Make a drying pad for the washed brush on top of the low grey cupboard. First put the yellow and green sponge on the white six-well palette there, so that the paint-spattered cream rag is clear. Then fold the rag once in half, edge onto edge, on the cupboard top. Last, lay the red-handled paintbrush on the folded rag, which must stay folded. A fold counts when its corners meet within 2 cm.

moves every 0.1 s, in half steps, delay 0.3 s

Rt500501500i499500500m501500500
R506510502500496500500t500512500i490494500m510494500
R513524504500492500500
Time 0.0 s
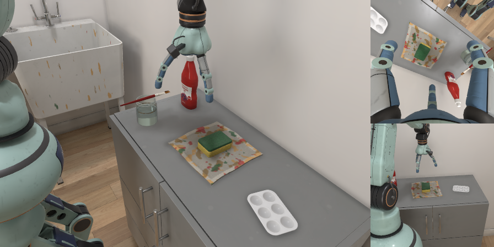C535 R502583406499600500445500584142t500418647i571541647m429541647e426480400

R522542509500484500500t500510499i491495499m509495499
R530558512500478500500t500507499i491495499m509495499
R538572514500474500500t500506500i490495500m510495500
R543582516501470498500t500505500i496497500m504497500
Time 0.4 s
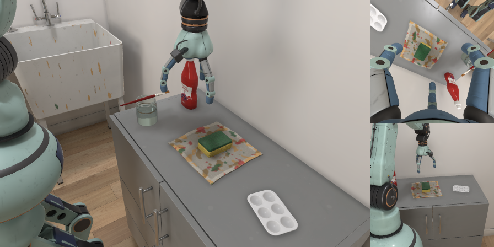C535 R505589407499600500440500580123t500430647i560535647m440535647e430482400

R545584516501468498500t500506500i495497500m505497500
R545586518501466498500t500507500
R541578517501470498500t500499500i494497500m506497500
R536568513501476498500t500501500i499499500m501499500
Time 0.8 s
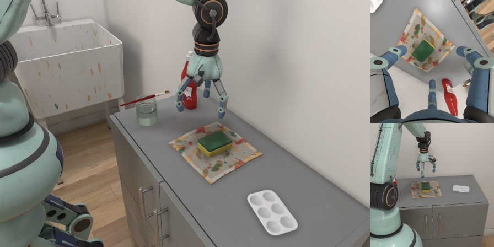C535 R514606410499600500424499564106t500438646i552530647m448530647e444492403

R527550508501482498500t500498500i499499500m501499500
R517532505501488498500t500504500i496498500m504498500
R509520505501492498500t500501500i500501500m500501500
R505510504t500503500i501501500m499501500
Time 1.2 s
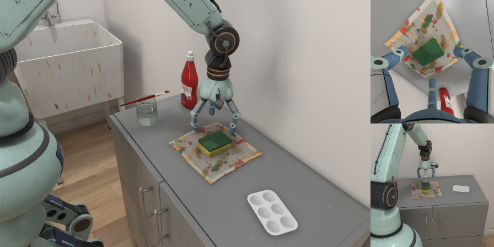C535 R521620413499600500413499550099t500440647i549528647m451528647e453501405

R502504501500498500500
R502502501
hold
R500500500i501500500m499500500
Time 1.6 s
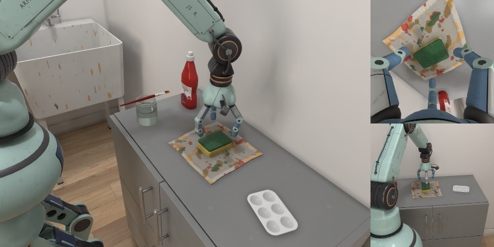C535 R523623414500600500411500545097t500442647i548528647m452528647e457505405

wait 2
R497514501i499500500m501500500
R495530503t500504500i495497500m505497500
R495544503i497498500m503498500
R495550503i496498500m504498500
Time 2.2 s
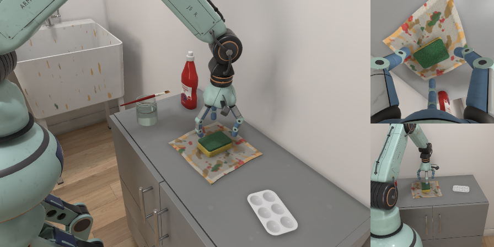C535 R523624414500600500411500545098t500443647i549528647m451528647e457505405

R497548503i499500500m501500500
R499540502t500501500i495497500m505497500
R500532500i501500500m499500500
R500526500
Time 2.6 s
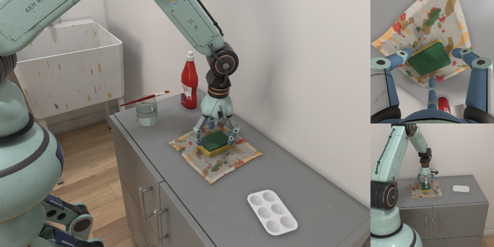C535 R522635415499600500411499545089t500447647i545526647m455526647e461511407

R500514500
hold
hold
Rt500506500i495497500m505497500
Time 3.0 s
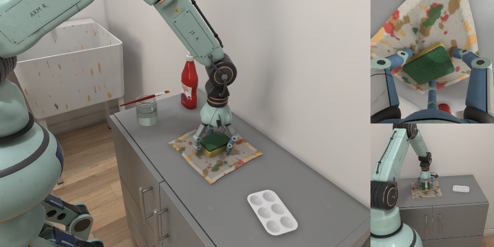C535 R522640415500600500411500545089t500447647i545526647m455526647e463514407

Rt500502500i498499500m502499500
Rt500504500i495497500m505497500
Rt500505500i496498500m504498500
Ri496498500m504498500
Rt500505500i496498500m504498500
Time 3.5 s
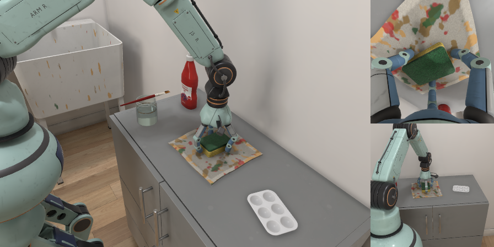C535 R522640415500600500411500545083t500451647i543524647m457524647e463514407

Rt500505500i496498500m504498500
Rt500501500i499499500m501499500
Rt500504499i495497499m505497499
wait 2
Rt500503500i496497500m505497500
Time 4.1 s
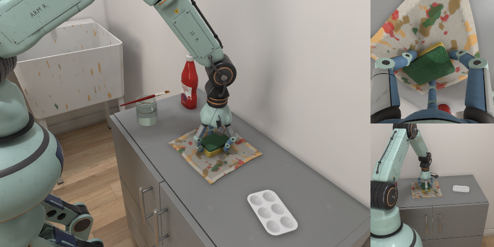C535 R522640415500600500411500545072t500457646i538522646m462522646e463514407

Rt500503500
Rt500504500i496498500
Ri495498499
R500498500500502500500m504497499
R500484500500512500500t500504499i495497499m505497499
R501466498500522500500
R503456490500530500500
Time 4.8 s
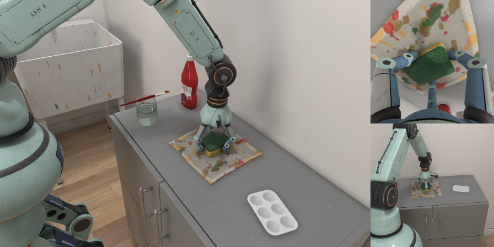C535 R522640415500600500411500545067t500459647i536521646m464521647e463514407

R510456482500534500500t500503500
R517464472500536500500
R520476462500536500500i497498500m503498500
R523486455500536500500t500502500i498499500
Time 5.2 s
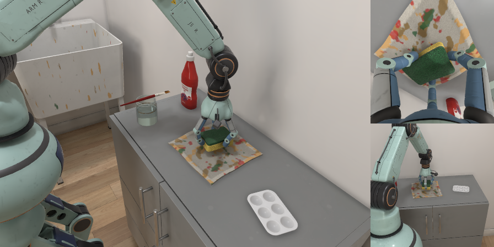C535 R522633413500600500420500560066t500460646i535520646m464520646e461510406

R527492454500536500500m502499500
R525498453500534500500i498499500
R525500453500534500500t500502500
R525498455500536500500i498499500m502499500
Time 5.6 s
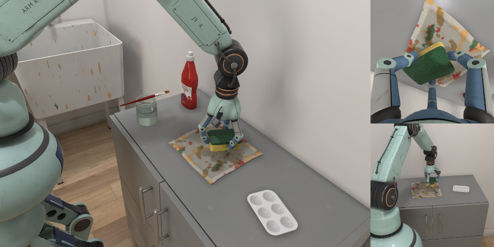C535 R527628405500600500440500580067t500459647i536521647m464521647e460509402

R525498453500536500500t500502500
R525500453500536500500i498499500
R525500453498534499500t500502499m502499499
R525498455498534499500
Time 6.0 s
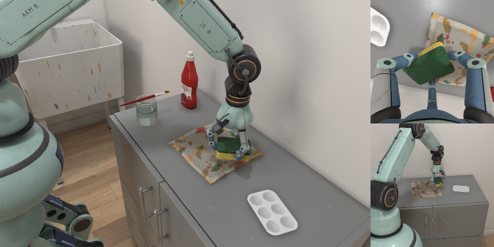C535 R533628395500600500464500593068t500459647i536521647m463521647e463512397

R527498454500536500500
R527498454501536498500t500504499i495497499m505497499
R525500453501536498500m506496499
R525498453500536500500t500505500i494497499
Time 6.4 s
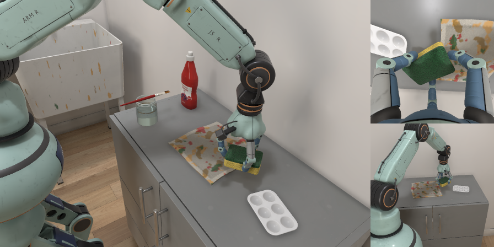C535 R539627383500600500493500600069t500458647i537521647m463522647e467517390

R525498453500536500500
R525498453500534500500
R525498453500534500500t500503499i496498499
R525502453500536500500i497498500m503498500
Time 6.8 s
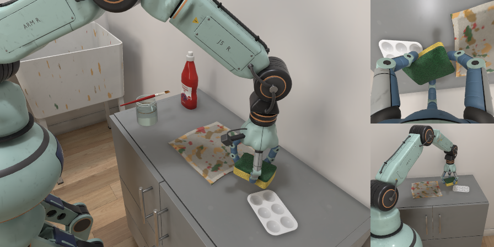C535 R544627374500600500517500598066t500460647i535520647m464521646e469521386

R525504453500536500500t500502500
R524510457500536500500i498499500m502499500
R521518460499534497500t500501500
R514526475499528497500i498499499
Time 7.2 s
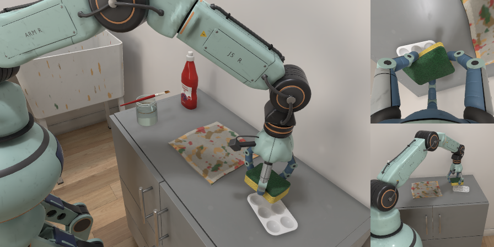C535 R550627363500600500546500589066t500460647i535521647m464521647e472530379

R506526489500522500500
R501518498500512500500
R500508500500504500500
hold
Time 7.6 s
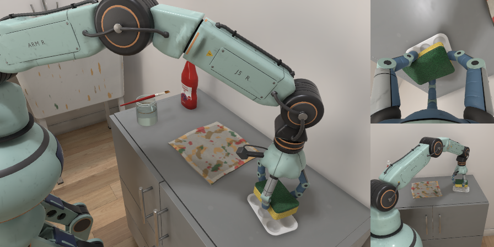C535 R553632357500600500565500576067t500459647i536521647m464521647e474538375

Rm502499500
hold
Ri498498500
R500502500
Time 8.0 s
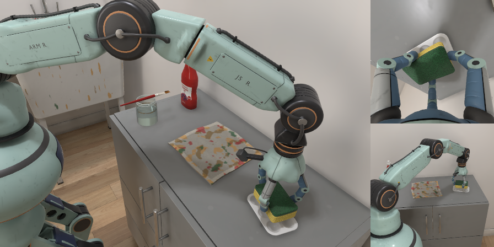C535 R553633357500600500566500575068t500459647i536521647m464521647e474539375

R500512500
R500524500
R500528500i497498499m503498499
R502524501
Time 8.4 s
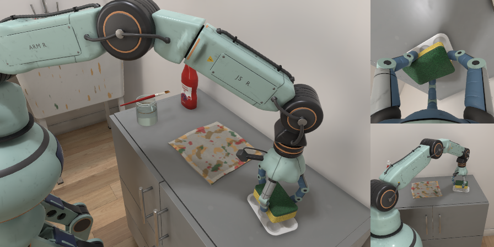C535 R553634357500600500566500575068t500459647i537521647m463521647e474539375

R502514501
Ri496498500
Rt500504499m504497499
hold
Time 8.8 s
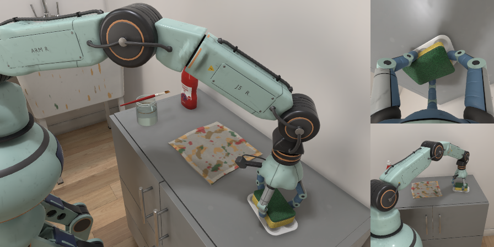C535 R553639357500600500566500575068t500459647i536521647m464521647e475542375

Ri496498499
Rt500501500i498499500m501499500
Rt500495500i503502500m497502500
Rt500492500i506504500m494503500
Rt500493500i506503500m495503500
Rt500495500i505503499m496503500
Rt500498500i502501500m498501500
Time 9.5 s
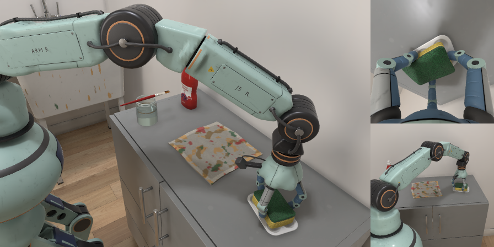C535 R554639357500600500566500575072t500456647i538522647m462522647e475543375

hold
hold
R500498500
R500496500
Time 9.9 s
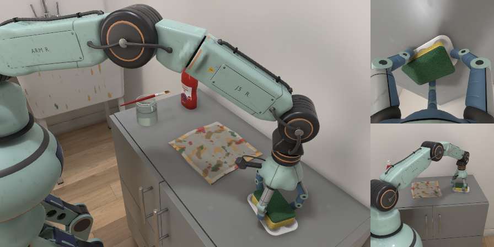C535 R554639357500600500566500575083t500451647i543525647m457524647e475543375

R500494500
R500494500
R500496500
hold
hold
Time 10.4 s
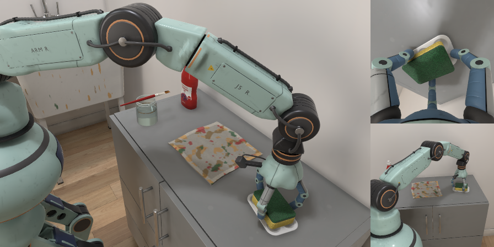C535 R554638357500600500566500575083t500451647i543525647m457524647e475542375

R500482500
R497464501
R492448512500498500500
R486442525500494500500
R475456545498482499500
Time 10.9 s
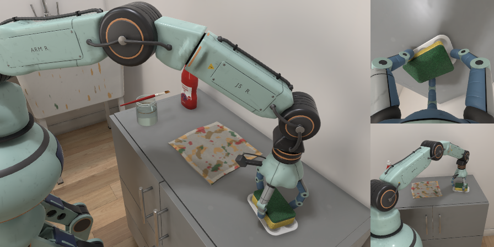C535 R553635357500600500566500575083t500451647i543525647m457524647e474539375

R465478562496472501500
R459492571496466501500
R458498573496464501500
R458500573497466501500
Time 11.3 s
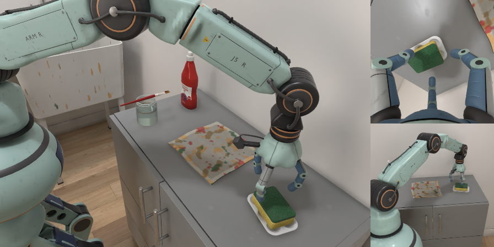C535 R550626362501600499561500579083t500451647i543525647m457524647e472529379

R458500573497466501500
R459500571496466501500
R459500571495466503500
R461502571497466503500
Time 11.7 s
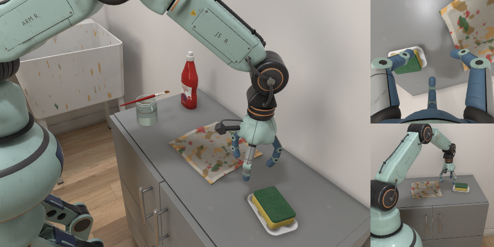C535 R541625378501600496539503592083t500451647i543525647m457524647e467517389

R461502571497466501500
R459500571496466501500
R459500571496466501500
R460500573497466501500
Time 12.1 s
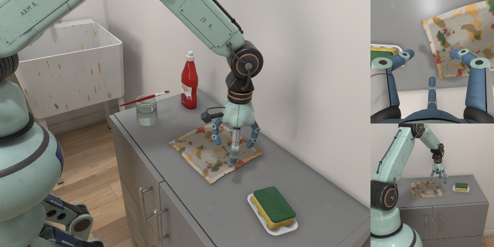C535 R532625394502600493513506599083t500451647i543525647m457524647e462510398

R458500573497466501500
R458502573497466501500
R459504569496466499500
R459510569496466501500
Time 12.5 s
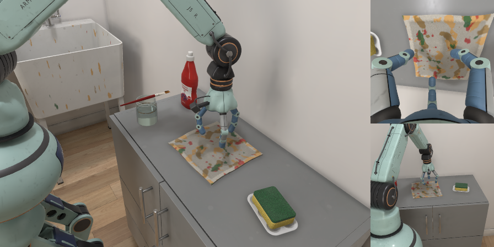C535 R522625412504600491483510598083t500451647i543525647m457524647e455504408

R462516568497468501500
R465524562497468501500
R470530554498472499500
R478526537498478499500
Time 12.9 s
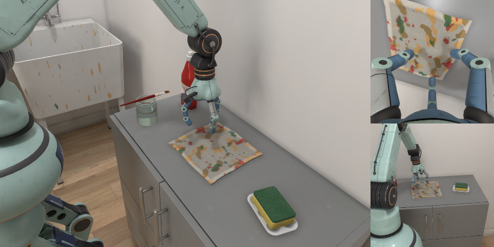C535 R514626425506599489462512592083t500451647i543525647m457524647e452502414

R486518523500486500500
R492510512499492502500
R496506505
hold
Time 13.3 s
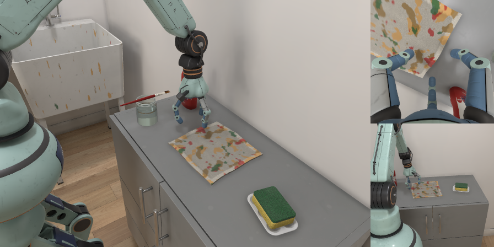C535 R507632437509599489442514580083t500451647i543525647m457524647e450504422

R499500502
hold
hold
hold
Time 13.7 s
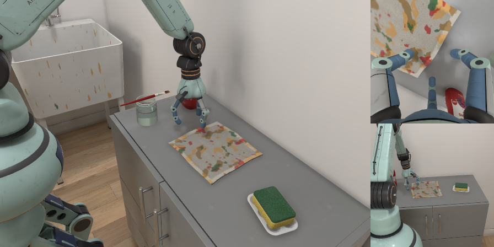C535 R506633438508599489440514579083t500451647i543525647m457524647e450504422

R500516500t500512500i490494500m510494500
R502530501
R502536501t500512500i490494500m510494500
R502536501t500511500i490494500m510494500
R500530500t500507498i492495497m508496498
R500522500t500504500i496498500m503498500
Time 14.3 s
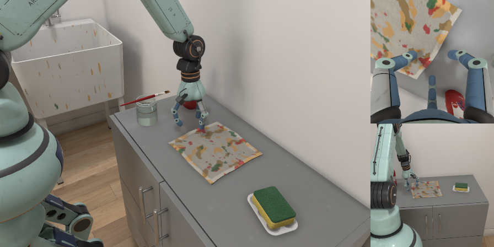C535 R507637438508599489440514579064t500461647i535520647m465520647e453508423

R500516500t500506499i492496498m507496498
R500516500t500514496i483491494m516491494
Rt500503499i496498499m504498499
Rt500495502i505503503m495503503
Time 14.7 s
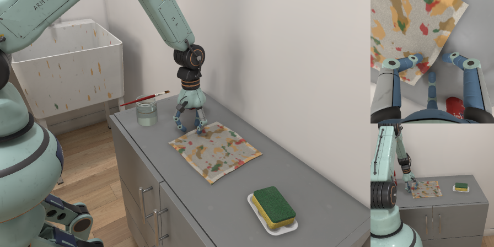C535 R507643438508599489440514579046t500469646i527515646m473516646e454510424

Rt500490503i512507505m489506505
Rt500493502i512507505m489507505
Ri512507504m489507504
Rt500500501i512507504m489507504
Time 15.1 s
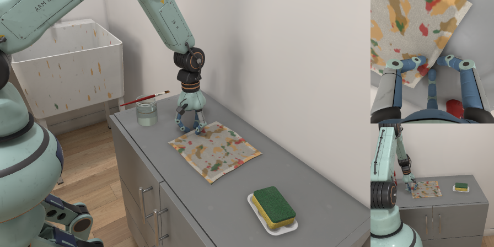C535 R507644439508599489440514579031t500473646i518511643m481511644e455511425

Rt500501500i512507504m488507504
Ri512507504
Rt500507500i502501503m499501503
Ri499500501m502499501
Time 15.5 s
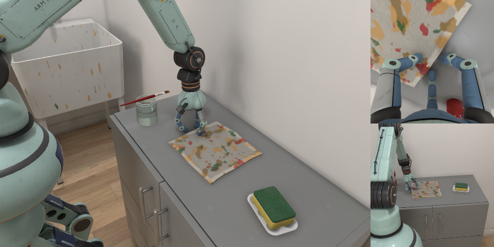C535 R507644438508599489440514579040t500468647i522513645m478513645e455511424

Rt500506500i497499501m503498501
Rt500506499i496499500m505498500
Rt500506499
Rt500506500i496499501
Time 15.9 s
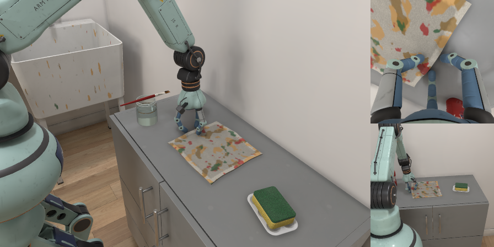C535 R507643439508599489440513579037t500475647i524513646m476513646e455511424

Rt500505500m504499501
Rt500505500i497499501m504499501
Rt500505500i496499501
Rt500505500m504499500
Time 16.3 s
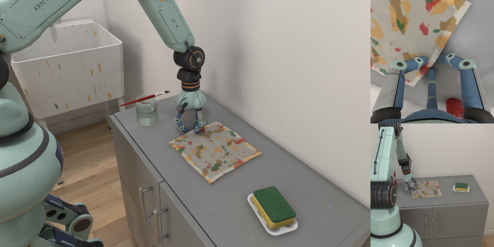C535 R507643439508599489440513579028t500481646i521511646m480510646e455511424

Rt500505500i496499501m504499501
Ri496499501
R501510498i496499501m504499501
Ri496498500m504498500
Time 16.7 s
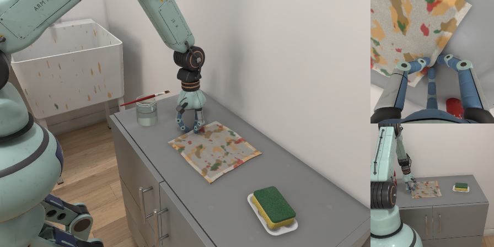C535 R507643439508599489440513579018t500487647i517509646m483509646e455511424

Ri496498500m504498500
Ri496498500m504498500
Rt500501499i498499500m502500500
Rt500510495i490495494m510495494
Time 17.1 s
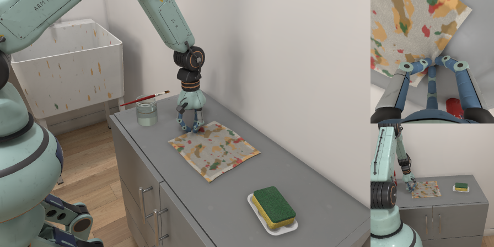C535 R507643439508599489440514579010t500490647i513507646m488506646e455511425

Rt500517491i482490488m518490488
Rt500517490i482490487m519490487
Rt500515491i483490488m517490488
Rt500512493i485492490m515492490
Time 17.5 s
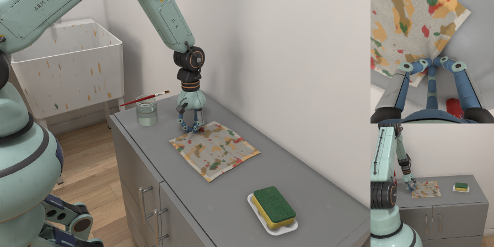C535 R507644439508599489440514579003t500492646i509505645m492505645e455511425

Rt500511494
R501502496502500501500i485492491m514493491
R505486491507500504500t500510494i486493491
R512472481513500511500m513493491
R522466469520502517500t500509495i487493492m513493492
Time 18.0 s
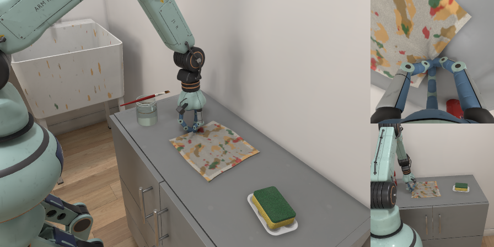C535 R507644438508599489440514579000t500495644i508504644m493503644e455511425

R530474459525500521500m512494492
R537484455529498520500t500508496i488494493m512494493
R539494449526500519500m511494493
R540500448519500514500t500507496
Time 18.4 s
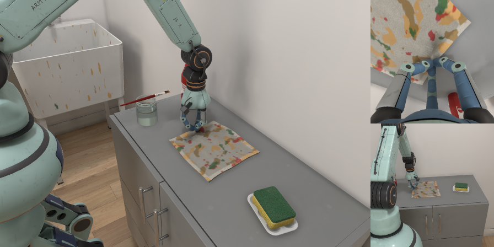C535 R510638434499600500440499580000t500495644i509504645m493503645e458510415

R539504449510500507500i490495494m510495494
R539506449505500504500t500506497i491496495m509495495
R537506449500500500500t500505497m509496495
R537506451492500493500m508496495
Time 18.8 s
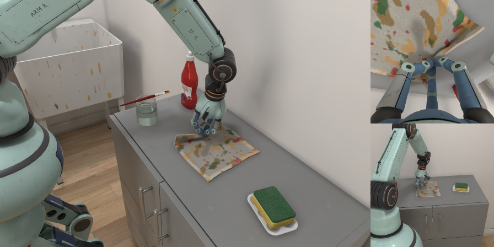C535 R517637425488598516441480578000t500496645i509504645m492504645e463514407

R536504453485500487500t500505498i492496496m508496496
R535504455481500486500i492497496
R536504453480500485500t500504498m507497496
R532508458481500486500i493497497m507497497
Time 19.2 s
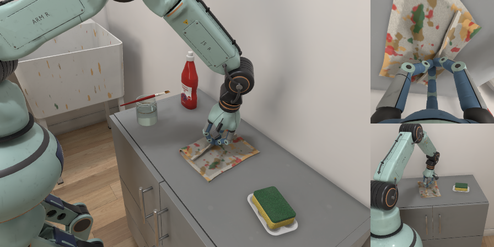C535 R526638414488598516441480578000t500496645i509504645m492504645e467520401

R525510468485500489500t500502499i495498498m505498498
R514514483488500492500i496499498m504499498
R506516494492500493500t500501500i497499499m503499499
R501512498495500496500t500501500i498500499m502500499
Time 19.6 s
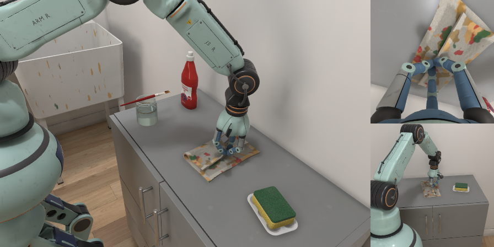C535 R534640403499600501440498580000t500496645i509504645m492504645e468521400

R501506498t500500501i499500500m502500499
Rt500496501i499500501m501500501
hold
Rm501500500
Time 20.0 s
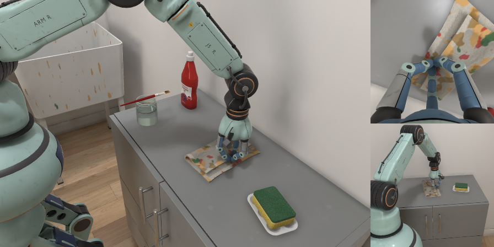C535 R536642401503600496440505580001t500495646i509505646m491505646e469522401

hold
R501500498
R504490495
R507484490
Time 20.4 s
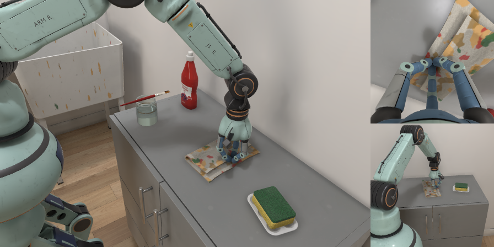C535 R536642401503600496440505580003t500491647i509505647m491505647e469522401

R511486485i499500500
R514494481
R514500481
R512504481
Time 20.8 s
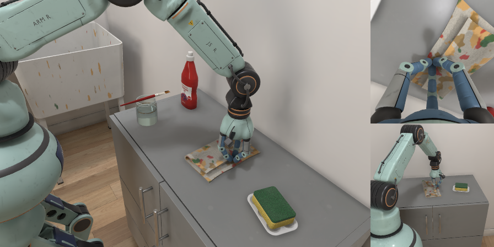C535 R537640399503600496440505580003t500491647i508505647m491505647e468521399

R511508485
R507510490
R506508495
R503504499
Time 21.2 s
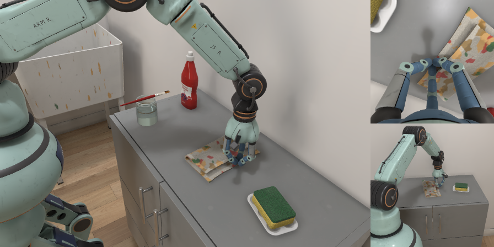C535 R540640395503600496440505580003t500491647i508505647m492505647e469523398

R500502500
hold
hold
R500492500502514501500t500492500i507504500m493504500
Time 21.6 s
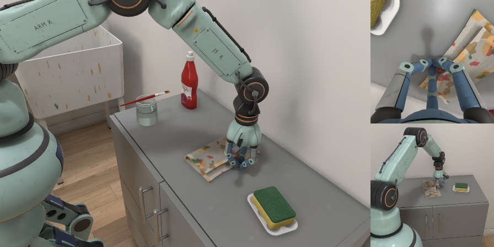C535 R540642394503600496440505580003t500491647i508505647m492505647e470525397

R500484500501528503500t500482500i517510500m483510500
R500480500503534503500t500481500i517510500
R499480504503534503500m488507500
R496482507503534503500
R494488511503534503500m498501500
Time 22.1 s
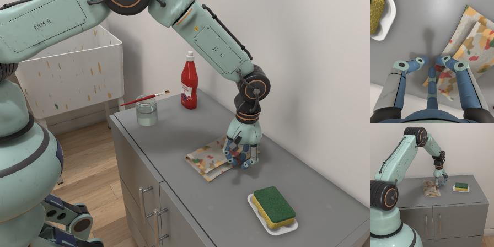C535 R540639394501600496451504587025t500479647i517510647m482510647e470525397

R492492512505534506500
R491494514505532506500
R491498516503534503500
R490500518503534503500
